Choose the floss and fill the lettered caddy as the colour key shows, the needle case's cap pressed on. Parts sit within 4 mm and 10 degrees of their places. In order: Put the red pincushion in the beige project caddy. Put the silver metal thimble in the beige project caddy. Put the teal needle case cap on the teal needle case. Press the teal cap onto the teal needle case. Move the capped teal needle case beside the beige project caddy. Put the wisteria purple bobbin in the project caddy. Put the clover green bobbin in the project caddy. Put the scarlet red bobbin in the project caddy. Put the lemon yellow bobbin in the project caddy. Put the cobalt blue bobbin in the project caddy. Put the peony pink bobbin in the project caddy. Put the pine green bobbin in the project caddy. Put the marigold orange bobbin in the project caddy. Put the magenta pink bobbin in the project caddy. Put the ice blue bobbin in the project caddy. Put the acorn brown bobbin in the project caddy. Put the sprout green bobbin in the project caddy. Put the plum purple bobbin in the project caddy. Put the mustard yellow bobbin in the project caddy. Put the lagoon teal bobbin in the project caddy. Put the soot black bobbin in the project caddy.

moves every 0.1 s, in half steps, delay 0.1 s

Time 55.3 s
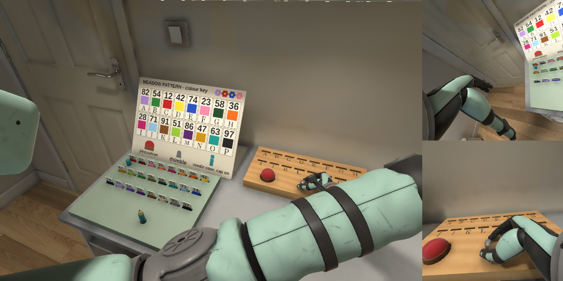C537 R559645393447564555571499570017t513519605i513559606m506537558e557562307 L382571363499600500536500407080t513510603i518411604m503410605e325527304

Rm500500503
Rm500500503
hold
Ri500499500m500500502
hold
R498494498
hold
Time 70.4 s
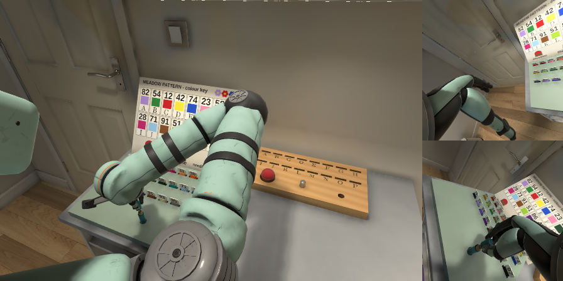C537 R439632368500600500490500599008t513529604i520551605m505548605e509564364 L382571363500600500536500407080t513510603i518411604m503410605e325527304

hold
R500504496504500502500
R502508496508500505500
R502510496
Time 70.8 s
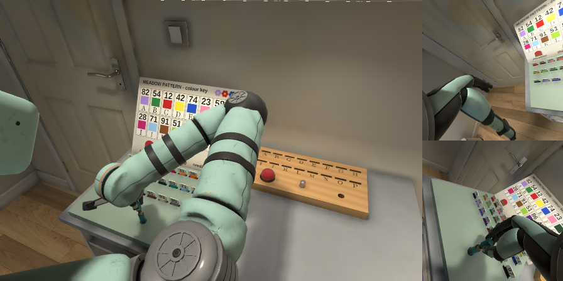C537 R439633368499600502490498599008t512529604i519551605m506548605e509565364 L382571363500600500536500407080t513510603i518411604m503410605e325527304

R500510496
R500510498
R500508498
R500506498
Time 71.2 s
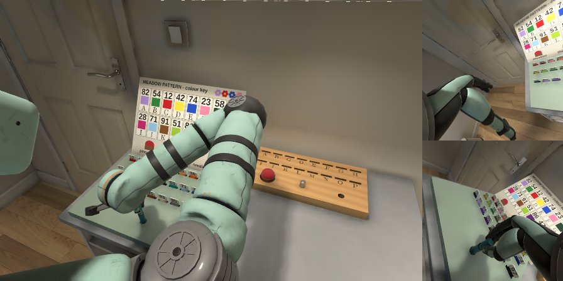C537 R439636368498600503490497599008t512529604i519551605m506548605e509567365 L382571363500600500536500407080t513510603i518411604m503410605e325527304

R500506498
hold
Rt502511497i499493498
hold
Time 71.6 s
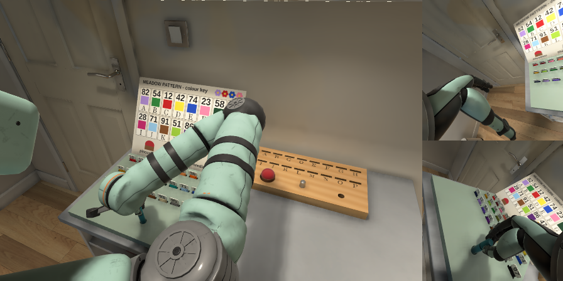C537 R439638368498600503490497599008t512529604i519551605m506549605e509568365 L382571363500600500536500407080t513510603i518411604m503410605e325527304

hold
hold
Rt502508498i499494498m499497499
Rt501503499i500498499m500499499
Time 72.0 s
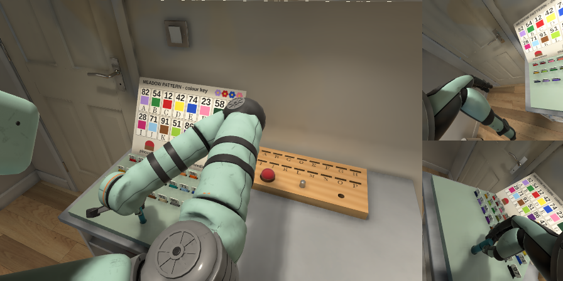C537 R439638368498600503490497599009t512529604i519551605m506549605e509568365 L382571363500600500536500407080t513510603i518411604m503410605e325527304

Rt500499500i500501500m500501500
Rt499499500i500501500m501502500
Rt499498500i500502500m500502500
Rt500498500i500502500m500503500
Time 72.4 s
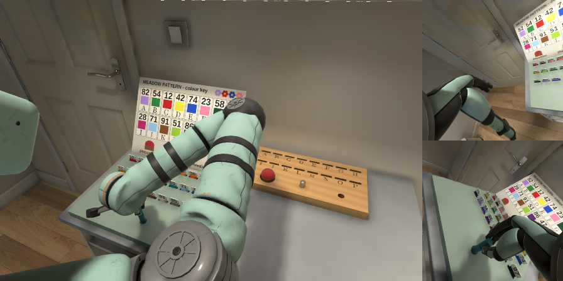C537 R439638368498600503490497599012t512527604i519552605m506550605e509568365 L382571363500600500536500407080t513510603i518411604m503410605e325527304

Rt500495500i500505500m500507500
Ri500504500m500506500
hold
hold
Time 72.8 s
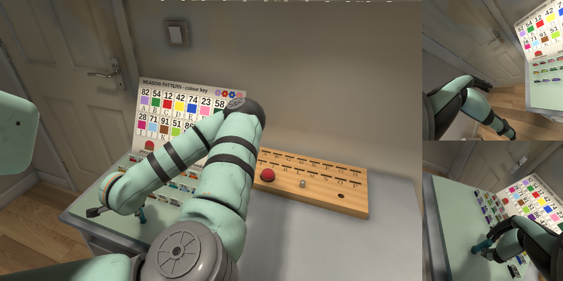C537 R439638368498600503490497599021t512522604i520557605m506556605e509568365 L382571363500600500536500407080t513510603i518411604m503410605e325527304

R500496498
R500486498t501500500
R500474498t501504500i500497500m499497500
R498470498t501505500i500495500m499495500
R496474498498500498500t500505500
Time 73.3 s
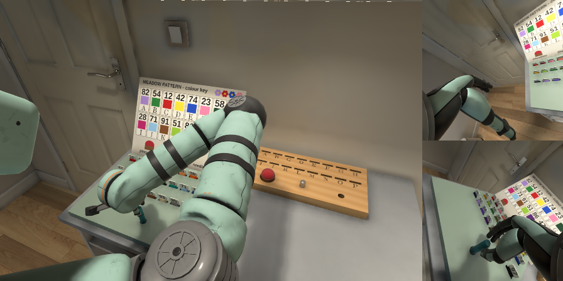C537 R439635368498600503490497599021t513522604i520557605m506556605e509567365 L382571363500600500536500407080t513510603i518411604m503410605e325527304

R498484500496500498500t500504500i500495500m500495500
R500492500496500498500t500504500i500495500m500495500
Rt500504500i500495500m500495500
R500498498498500500500t500504500i500494500m500495500
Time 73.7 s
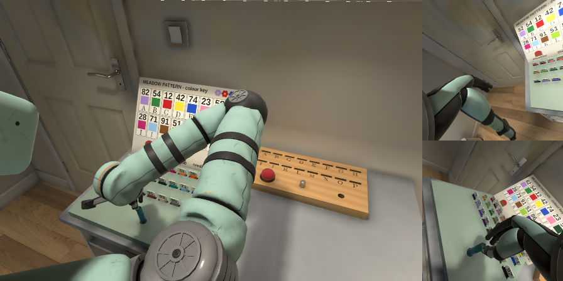C537 R439632368500600501490499599010t513528604i520551606m505550605e509564364 L382571363500600500536500407080t513510603i518411604m503410605e325527304

R500500498t500504500i500494500m500495500
R500502498t500505500i500494500m500495500
R500506498t500505500m500496500
R500510498t500501499m500499499
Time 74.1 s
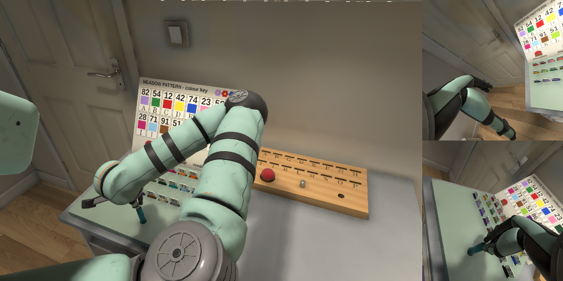C537 R439632368500600500490500599000t513533605i520544606m505544605e509564364 L382571363500600500536500407080t513510603i518411604m503410605e325527304

R500510498t500506498i499496498m500497498
R500510498t501511496i499494497m500494497e494504502
R500512498i499493498
R500512498t501512496i498493498
